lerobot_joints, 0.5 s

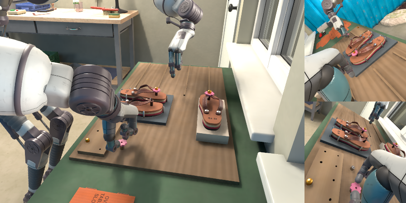R joints 95 71 -84 95 -65 52 117, 667 -386 31, 0 1 -100, 30 95 0, 10, tips 24 35 133, 26 77 135, 9 54 81. L joints 117 38 -102 86 123 -54 -64, 752 67 101, 1 -1 -100, 13 99 -1, 47, tips 21 -12 154, 21 -104 155, 9 -54 93. Torso joints 412. Base. Camera 880 -910 464, -21 86 -47, 97 23 0
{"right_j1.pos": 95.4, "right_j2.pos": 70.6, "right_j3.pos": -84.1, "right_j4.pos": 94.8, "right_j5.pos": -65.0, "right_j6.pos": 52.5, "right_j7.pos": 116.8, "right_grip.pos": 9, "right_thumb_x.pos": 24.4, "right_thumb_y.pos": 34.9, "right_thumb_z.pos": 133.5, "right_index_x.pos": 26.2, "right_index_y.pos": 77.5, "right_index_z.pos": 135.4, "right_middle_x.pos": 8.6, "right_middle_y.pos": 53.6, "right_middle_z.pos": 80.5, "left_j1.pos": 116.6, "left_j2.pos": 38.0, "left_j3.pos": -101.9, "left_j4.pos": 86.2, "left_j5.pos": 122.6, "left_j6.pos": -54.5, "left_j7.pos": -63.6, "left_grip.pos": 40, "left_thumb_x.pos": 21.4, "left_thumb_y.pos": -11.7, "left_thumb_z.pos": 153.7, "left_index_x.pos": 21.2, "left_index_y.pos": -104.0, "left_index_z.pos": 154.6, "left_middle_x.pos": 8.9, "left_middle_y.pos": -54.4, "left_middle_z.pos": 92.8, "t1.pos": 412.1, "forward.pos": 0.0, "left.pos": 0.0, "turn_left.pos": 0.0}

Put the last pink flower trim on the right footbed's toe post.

{"right_j1.pos": 101.1, "right_j2.pos": 70.8, "right_j3.pos": -83.9, "right_j4.pos": 98.5, "right_j5.pos": -66.6, "right_j6.pos": 55.8, "right_j7.pos": 123.7, "right_grip.pos": 0, "right_thumb_x.pos": 24.4, "right_thumb_y.pos": 38.3, "right_thumb_z.pos": 131.7, "right_index_x.pos": 26.9, "right_index_y.pos": 72.9, "right_index_z.pos": 133.5, "right_middle_x.pos": 8.6, "right_middle_y.pos": 55.6, "right_middle_z.pos": 78.8, "left_j1.pos": 116.5, "left_j2.pos": 37.9, "left_j3.pos": -101.9, "left_j4.pos": 86.0, "left_j5.pos": 122.7, "left_j6.pos": -54.5, "left_j7.pos": -63.8, "left_grip.pos": 40, "left_thumb_x.pos": 21.4, "left_thumb_y.pos": -11.4, "left_thumb_z.pos": 153.6, "left_index_x.pos": 21.9, "left_index_y.pos": -104.1, "left_index_z.pos": 154.6, "left_middle_x.pos": 8.9, "left_middle_y.pos": -54.4, "left_middle_z.pos": 92.9, "t1.pos": 412.8, "forward.pos": -0.1, "left.pos": 0.0, "turn_left.pos": 0.0}
